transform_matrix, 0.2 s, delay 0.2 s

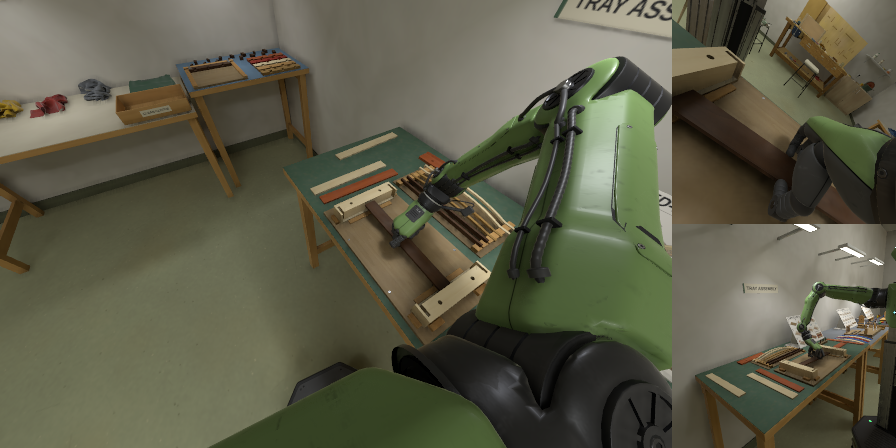R 395 -367 29, 8 -1 -100, -16 99 -2, 22, tips 17 21 107, 17 71 107, 6 44 66, -10 38 58. Base. Head -23 52. Camera 120 -30 601, 57 -24 -78, -39 -92 0
matrix: -0.985 -0.156 0.077 0.395 -0.157 0.987 -0.011 -0.367 -0.074 -0.023 -0.997 0.029; gripper: 0.022; thumb: 0.017 0.021 0.107; index: 0.017 0.071 0.107; middle: 0.006 0.044 0.066; ring: -0.010 0.038 0.058
base: 0.000 0.000 0.000
head: -0.399 0.899

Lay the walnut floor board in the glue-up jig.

matrix: -0.985 -0.156 0.077 0.395 -0.157 0.987 -0.010 -0.367 -0.074 -0.022 -0.997 0.018; gripper: 0.007; thumb: 0.017 0.027 0.105; index: 0.019 0.062 0.104; ring: -0.010 0.038 0.059
